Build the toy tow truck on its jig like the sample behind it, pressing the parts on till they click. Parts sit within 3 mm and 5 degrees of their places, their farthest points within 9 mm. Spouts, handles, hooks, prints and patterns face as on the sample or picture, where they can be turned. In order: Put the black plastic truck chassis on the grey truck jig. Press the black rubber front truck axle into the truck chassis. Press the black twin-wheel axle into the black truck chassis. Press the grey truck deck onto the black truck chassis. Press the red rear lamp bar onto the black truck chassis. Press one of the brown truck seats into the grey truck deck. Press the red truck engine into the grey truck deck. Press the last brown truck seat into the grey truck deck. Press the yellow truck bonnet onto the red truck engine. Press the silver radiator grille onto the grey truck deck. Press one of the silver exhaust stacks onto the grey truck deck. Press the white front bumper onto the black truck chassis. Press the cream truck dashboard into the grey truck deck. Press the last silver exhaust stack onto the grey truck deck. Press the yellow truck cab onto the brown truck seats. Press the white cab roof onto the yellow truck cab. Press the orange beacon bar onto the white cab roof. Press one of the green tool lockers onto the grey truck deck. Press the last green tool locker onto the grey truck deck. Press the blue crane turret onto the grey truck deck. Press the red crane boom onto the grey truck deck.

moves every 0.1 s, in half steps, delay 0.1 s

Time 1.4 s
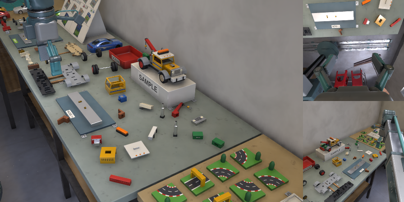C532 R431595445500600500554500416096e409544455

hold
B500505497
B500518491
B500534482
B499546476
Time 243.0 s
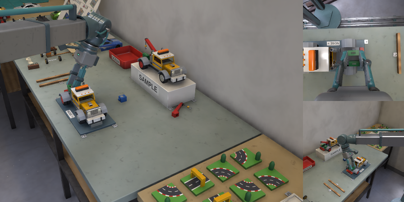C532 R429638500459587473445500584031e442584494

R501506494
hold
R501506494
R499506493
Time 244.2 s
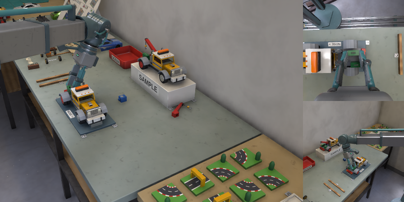C532 R429638498459587473445500583031e441584492

R493506497
hold
R494506499
R494506499
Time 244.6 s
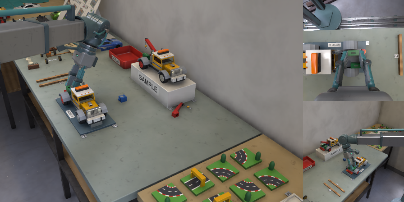C532 R429638498459587473445500583031e440584492

hold
R493506501
R495506502
R494506504
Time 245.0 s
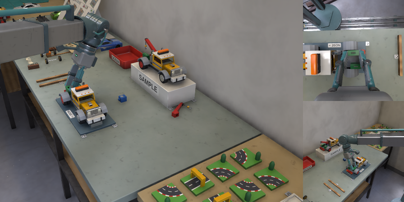C532 R428638498459587473445500583031e440584492

R495506502
R495506502
R496506505
hold
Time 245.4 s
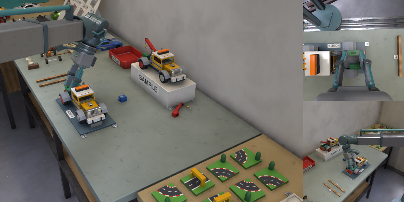C532 R427638498459587472445501583031e439584492

hold
R497506505
hold
R497508505
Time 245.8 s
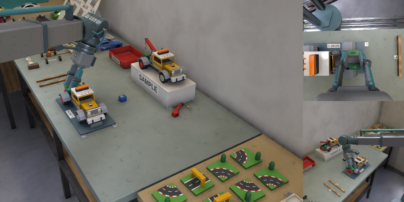C532 R427638498459587472445501583031e439584492

R499506506
R499506506
R500506509
hold
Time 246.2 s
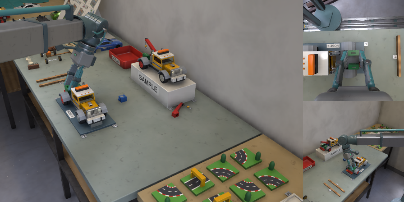C532 R427638499459587472445501583031e439584493

hold
R503506504
R505506504
R504506506
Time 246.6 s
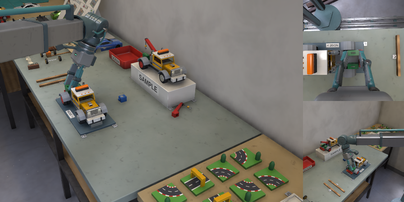C532 R427638500459587472445501583031e439584494

R505506504
R506508505
R507506503
R506506501
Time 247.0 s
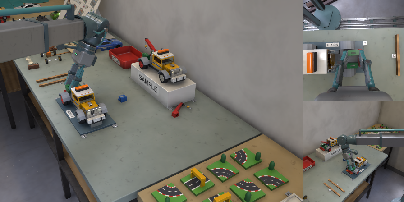C532 R428638500459587472445501583031e440585494

R506506501
R507506499
R508506497
R506508496
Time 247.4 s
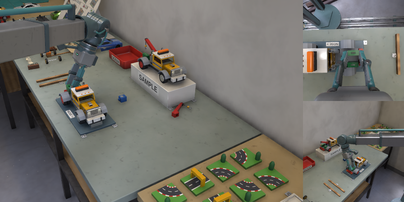C532 R428638500459587472445500583031e441585494

R504506495
hold
hold
hold
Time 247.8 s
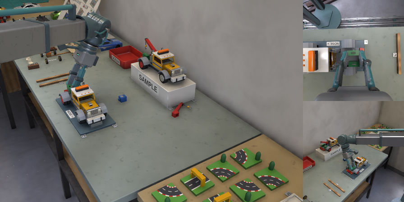C532 R429638500459587473445500584031e441584494

R499500497
R496498494
R493494492
R490492493
hold
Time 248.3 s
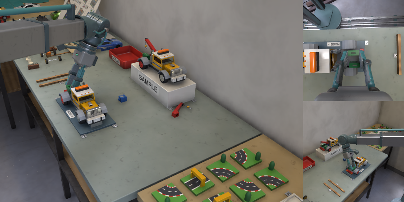C532 R428638499459587473445501583031e440584493

hold
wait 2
R500500500501502498500
R497500501
R497502501503502499500
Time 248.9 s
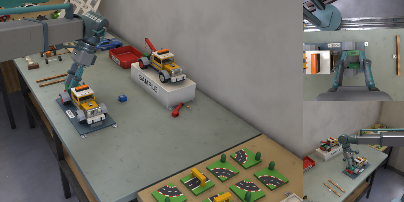C532 R428637499459587473445501584031e440583492

R497504501
R500508500
R500510500
R500510500
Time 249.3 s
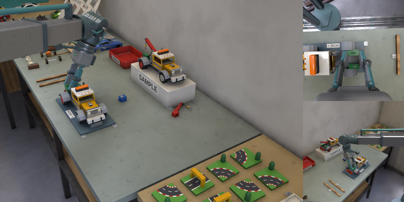C532 R427638499460588474446500584031e439583492

R500510500
hold
R500500500
hold
hold
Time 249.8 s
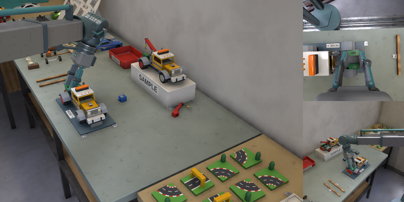C532 R427638499459587474446500584031e439584492

hold
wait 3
R499500502
R500498504
hold
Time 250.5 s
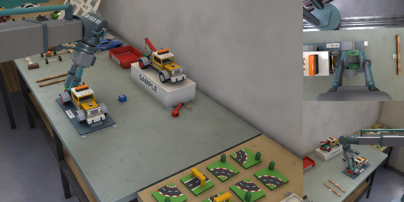C532 R427638499460588474446500584031e439584492

R500498504
hold
R498500499
hold
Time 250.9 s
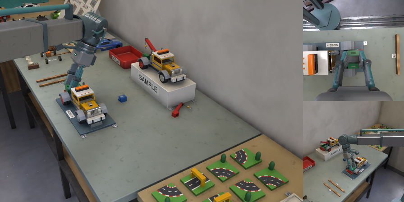C532 R427638499460588474446500584031e439584492

R497500496
R499500497
R502500496
R504500500
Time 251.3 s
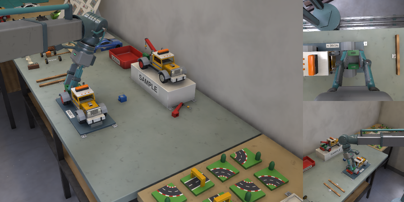C532 R427638499460588474446500584031e439584492

hold
R503500504
R503500504
hold
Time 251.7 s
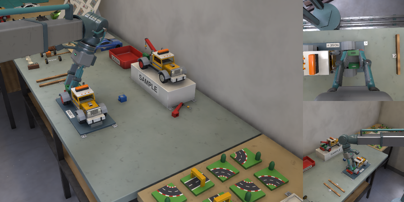C532 R428638499460588474446500584031e439584492

hold
hold
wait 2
R500504500
R500506500
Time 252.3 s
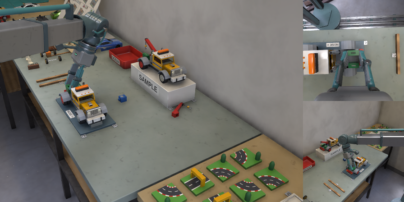C532 R428638499460588474446500584031e440584492

R500508500
R500508500
hold
R500506500
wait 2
R499506497
R498506499
R497506501
R499506502
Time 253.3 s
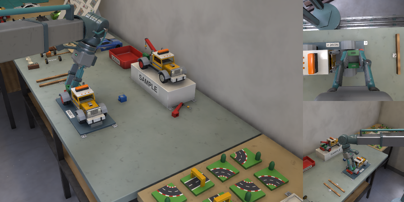C532 R428638499459587474446500584031e440584492

hold
R501506503
R502506501
R502506501501502498500
R503506499
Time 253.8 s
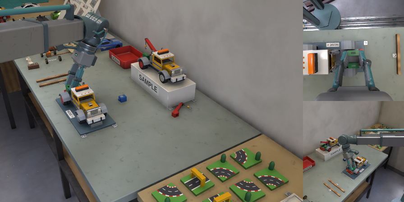C532 R428638499459587473446500584031e440584493

hold
R504506497
R502506496
R499506497
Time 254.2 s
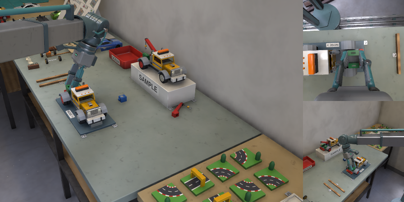C532 R428638499459587474447500584031e440584492

hold
R496506498
R495506497
R494506499
R495506502
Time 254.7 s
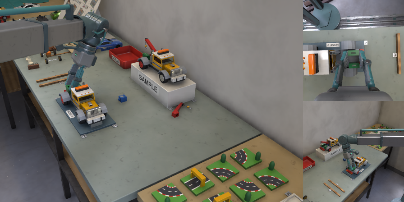C532 R428638499460588474446500584031e440584492

R496506505
R497506505
R499506506500500500500
R501506507
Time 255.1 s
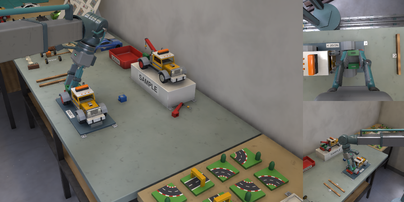C532 R427638499460588474446501584031e439584492

R503506508
R505506504
R507506503
hold
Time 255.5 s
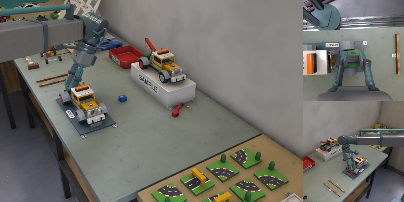C532 R427638500459587473446501584031e440584493

R507506499
R508506497
hold
R505506494
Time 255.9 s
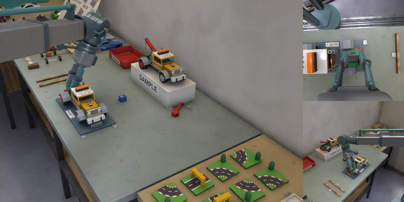C532 R428638500459587474446500584031e441584493

R503506493
R499506493
hold
R496506494
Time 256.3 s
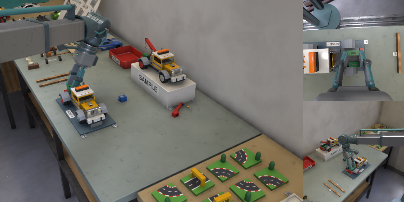C532 R429638499459587474446500584031e441584492

R494506495
R494506495
R493506497
R492506498
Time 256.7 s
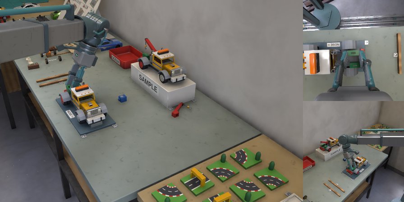C532 R428638499459588474446500584031e440584492

hold
R493506501
R495506502
R494506504
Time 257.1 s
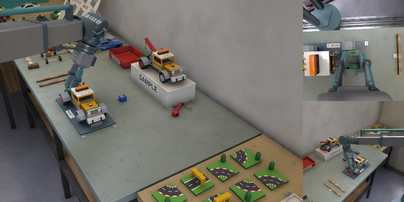C532 R428638499460588474446500584031e439584492

R496506505
hold
R497506505
R497506505
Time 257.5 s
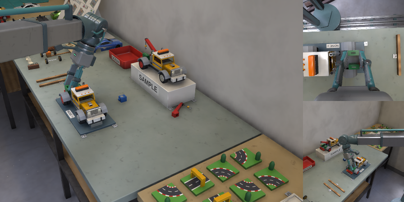C532 R427638499460588473446501584031e439584492

R498506508
hold
R501506507
R502506505
